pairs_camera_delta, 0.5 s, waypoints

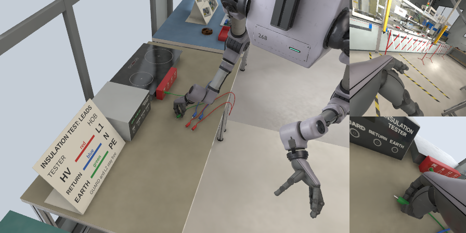R 29 -12 1679, 0 78 63, -67 -47 57, 9, tips 15 33 125, 21 58 124, 5 57 124, -11 40 65, -27 38 59. L 374 267 923, -52 85 -10, -81 -46 36, 96, tips 15 12 123, 26 -105 124, 5 -106 125, -16 -106 122, -40 -102 103. Base. Camera 1158, 0 -73 -69

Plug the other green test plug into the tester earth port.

R: position x=+6 y=+10 z=+4 rotation rx=-0.6 ry=+0.6 rz=-0.3 grip=-9 thumb thumb_x=+3 thumb_y=+29 thumb_z=-12 index index_x=-1 index_y=-11 index_z=-4 middle middle_x=+0 middle_y=-10 middle_z=-5 ring ring_x=+0 ring_y=+0 ring_z=-6 little little_x=+0 little_y=+0 little_z=-4 | L: position x=+2 y=+0 z=-2 rotation rx=-0.1 ry=+0.1 rz=-0.1 | base forward=+0 left=+0 turn_left=+0.0
